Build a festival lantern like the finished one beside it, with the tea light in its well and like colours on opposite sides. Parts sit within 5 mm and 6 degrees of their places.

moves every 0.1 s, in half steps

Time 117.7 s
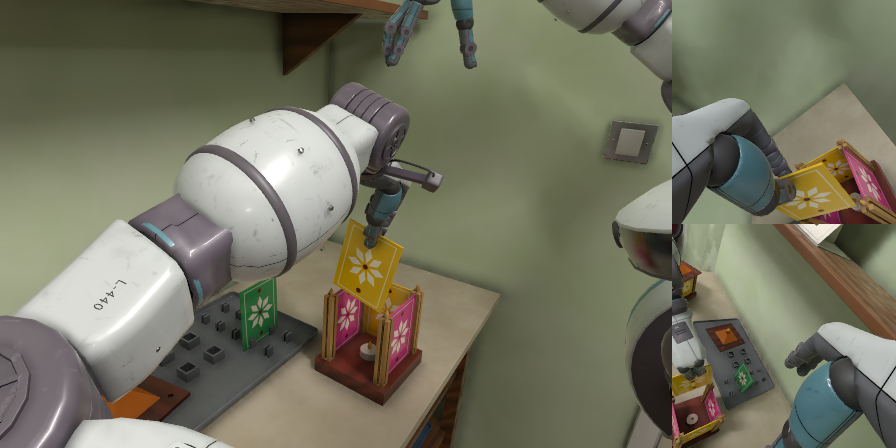C521 R541507473500600500400500496119t521486652i530630654m506630655e659512453 L518577427486597521457513411000t521452653i525435655m509445579e450559303

L502510498500498498500
L504508497
L500504498497500496500t503488496m500499499
L493504497497500495500
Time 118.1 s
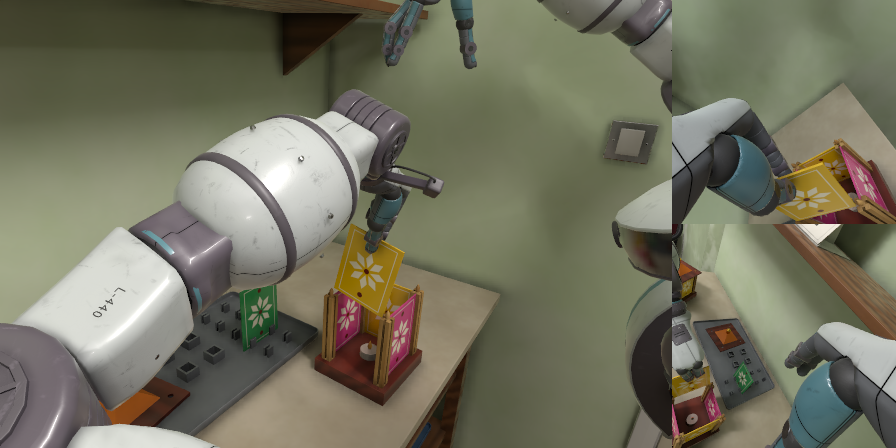C521 R542507473500600500400500496119t521486652i530630654m506630655e659512453 L518579426488597520458513410000t521452653i525435655m509444579e450561303

L489504498494500493500
L492504500492500491500
L495504503492500489500
L495504505494500489500
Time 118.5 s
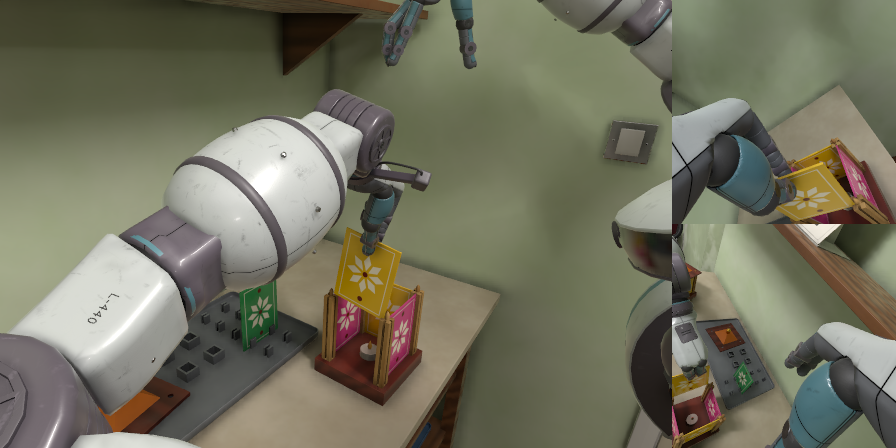C521 R541507473500600500400500496119t521486652i530630654m506630655e659512453 L517580426493598516459512410000t522452653i525435655m509444578e450563303

L491504508494500491500
L489504508494500491500
L489504506494500491500
L489506506494500493500
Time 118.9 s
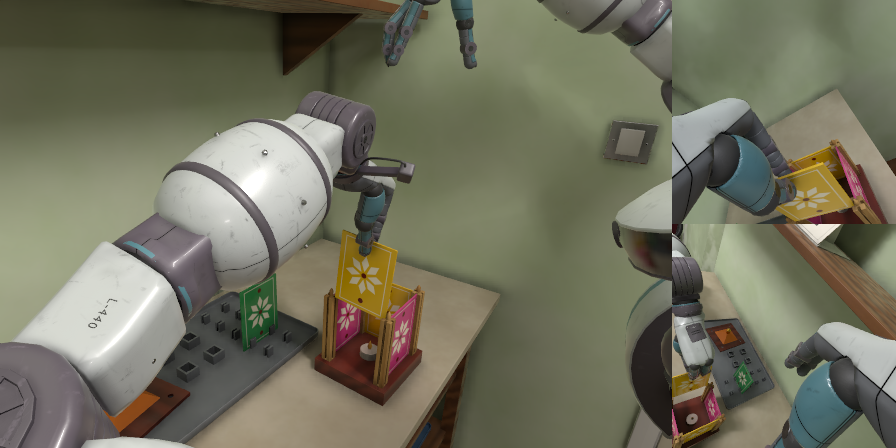C521 R542507473500600500400500496119t521486652i530630654m506630655e659512453 L515581427500599512460511409000t522452653i525435655m509444578e450565304

L489504508e501500504
L489504508498500498500e500500502
L491502508498500498500e500500502
L495504507
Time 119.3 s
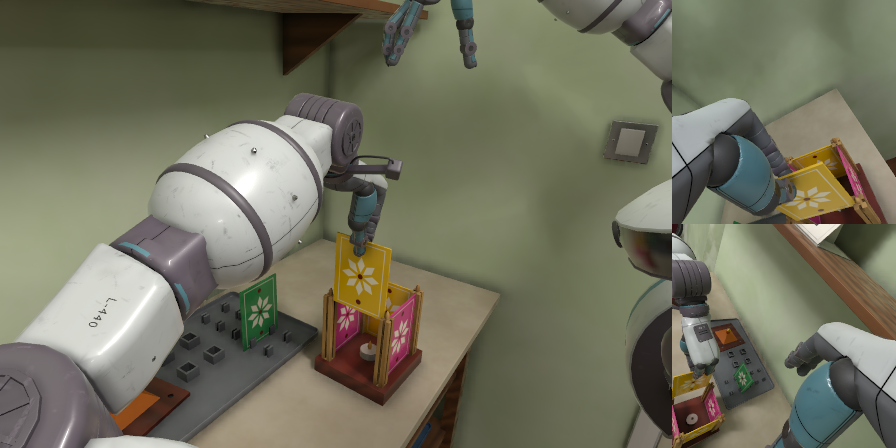C521 R542507473500600500400500496119t521486652i530630654m506630655e659512453 L513581429503600509460510409000t522452653i525435655m509444578e450566305

L502504508
L501506506
L500508502
L498510498
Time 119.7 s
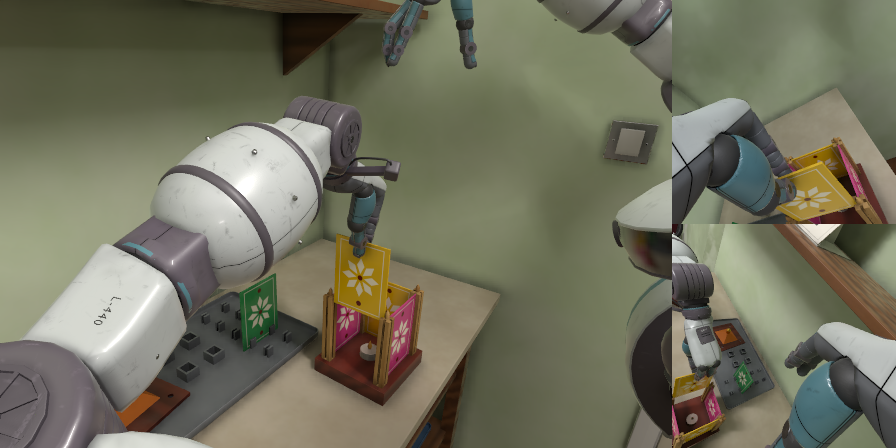C521 R542507473500600500400500496119t521486652i530630654m506630655e659512453 L513583430503600509460509409000t522452653i525435655m509444578e450566306

hold
hold
hold
L500496500
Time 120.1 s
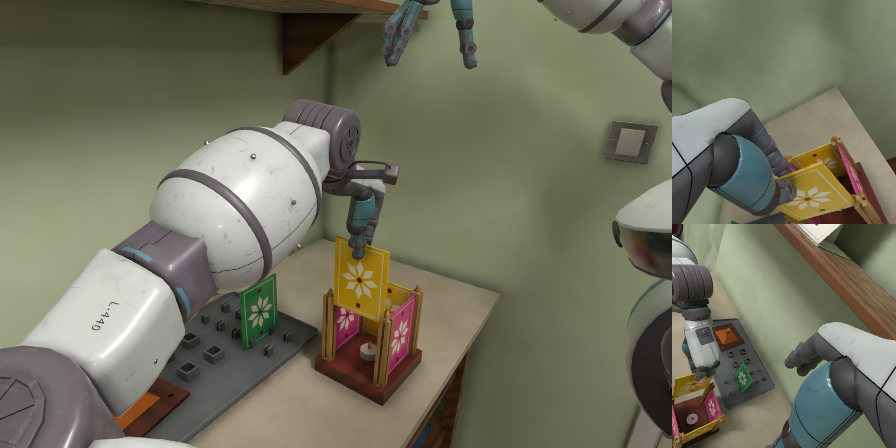C521 R542507473500600500400500496119t521486652i530630654m506630655e659512453 L513583430503600509460509409000t522452653i525435655m509444578e450567306

L500476500
L500456500
L502450498
L504458497e504472499
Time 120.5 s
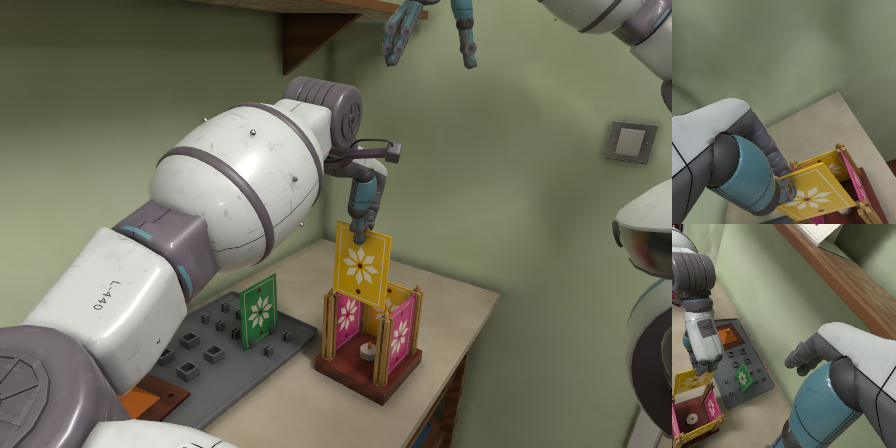C521 R542507473500600500400500496119t521486652i530630654m506630655e659512453 L513575429503600509460509409000t522452653i525435655m509444578e451564307

L509476494506500507500
L514494491511500514500
L520508488514500518500
L522510487514500518500
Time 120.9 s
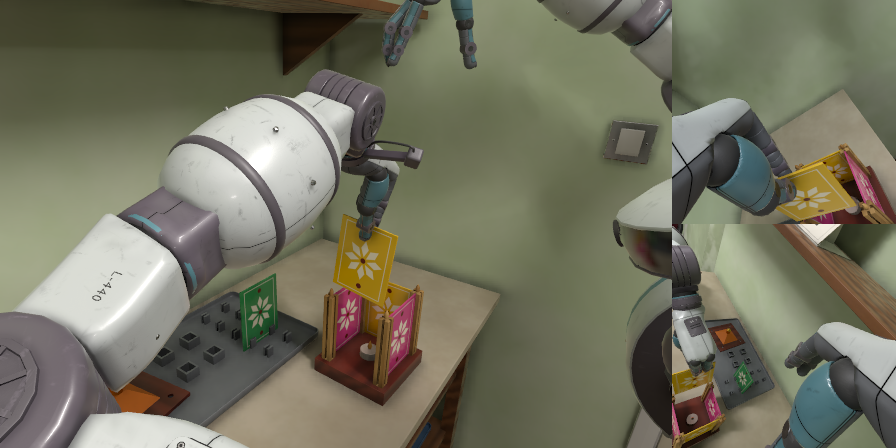C521 R541507473500600500400500496119t521486652i530630654m506630655e659512453 L516574428493598517459512410000t522452653i525435655m509444578e451560305

L520510488511500516500
L512508491508500511500
L505502497
hold
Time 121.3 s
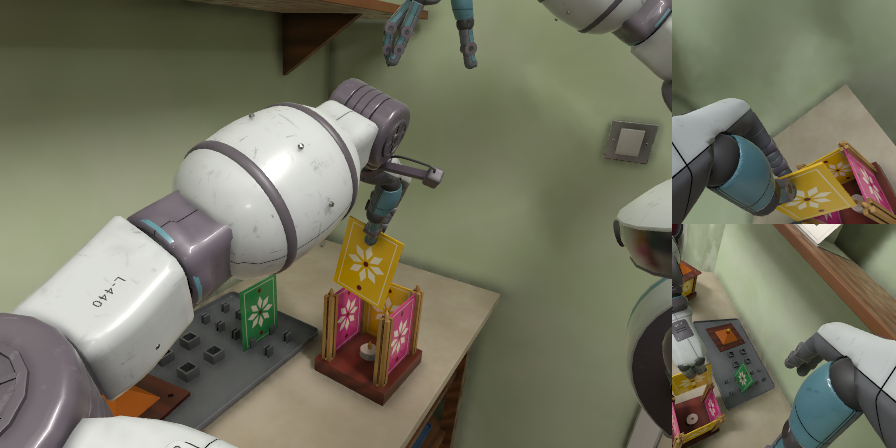C521 R542507473500600500400500496119t521486652i530630654m506630655e659512453 L518575427487597521458514410000t522452653i525435655m509444578e450559303

L500500500
hold
hold
L500504500500502502500
L500510500
